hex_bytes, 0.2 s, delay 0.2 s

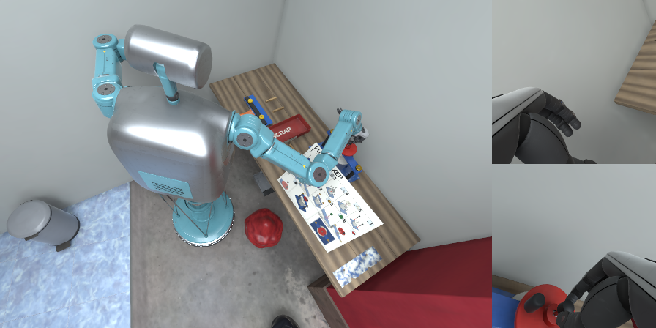R 582 889 603, 2 100 0, 100 -2 3, 5, tips 15 33 124, 16 59 125, 7 45 63. L -226 829 909, 0 100 3, 7 3 -100, 46, tips 16 -16 125, 22 -77 125, 4 -77 125. Base. Camera 1107, 7 88 46, 100 -8 0

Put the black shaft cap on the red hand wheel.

8037F9834800800800FFF80080080080080080080080080080080080080080080084A800800800800800800800800800800800800
